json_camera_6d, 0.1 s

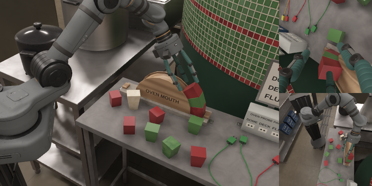R 196 -44 1051, 48 83 28, -78 55 -30, 69. Base. Camera 819, 3 -79 -62
{"arm": {"position": [0.196, -0.044, 1.051], "rotation": [0.401, 0.073, -0.913, -0.780, 0.550, -0.298], "gripper": 0.069}, "base": [0.000, 0.000, 0.000]}

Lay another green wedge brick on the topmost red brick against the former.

{"arm": {"position": [0.178, -0.001, 1.046], "rotation": [0.332, -0.055, -0.942, -0.726, 0.622, -0.292], "gripper": 0.068}, "base": [0.000, 0.000, 0.000]}
